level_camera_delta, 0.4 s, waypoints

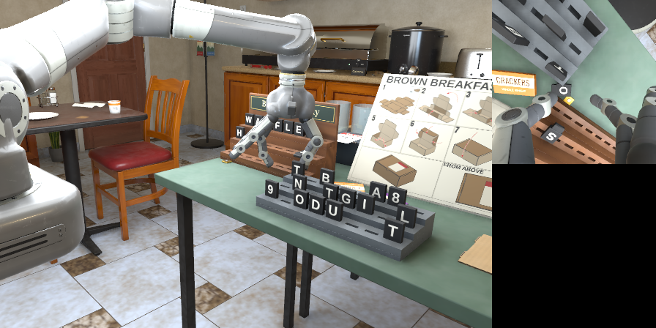R 101 269 920, -3 100 0, -99 -3 13, 60, tips 0 -43 176, 30 125 157, 0 41 178, -30 125 157. Base. Camera 340, 0 29 96, 100 -1 0

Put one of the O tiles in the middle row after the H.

R529521502501501500501t500500500i500500500m500500500r500499500
